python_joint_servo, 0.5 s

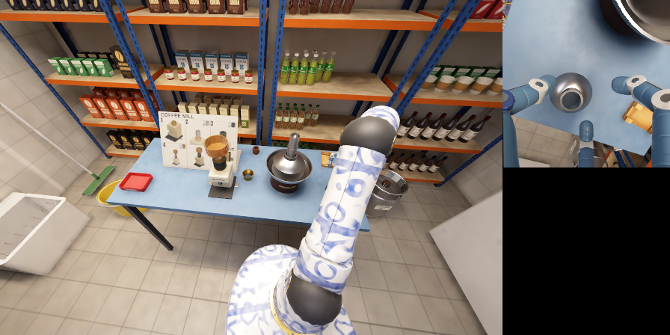R joints 30 41 -23 79 30 72 -42, 474 -316 164, 9 24 -97, 95 -32 2, 67, tips 0 -45 146, 35 20 146, -35 20 146. Torso joints 529. Base. Camera 18 139 752, 67 -10 -74, -14 -99 0
arm.servo_j([0.515, 0.712, -0.399, 1.384, 0.517, 1.255, -0.726])
arm.gripper.move(0.067)
arm.move_thumb(0.000, -0.045, 0.146)
arm.move_index(0.035, 0.020, 0.146)
arm.move_middle(-0.035, 0.020, 0.146)
torso.move(0.529)
base.move(0.000, 0.000, 0.000)

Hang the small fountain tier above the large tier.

arm.servo_j([0.426, 0.822, -0.483, 1.432, 0.424, 1.001, -0.756])
arm.gripper.move(0.076)
arm.move_thumb(0.000, -0.046, 0.147)
arm.move_index(0.040, 0.023, 0.147)
arm.move_middle(-0.040, 0.023, 0.147)
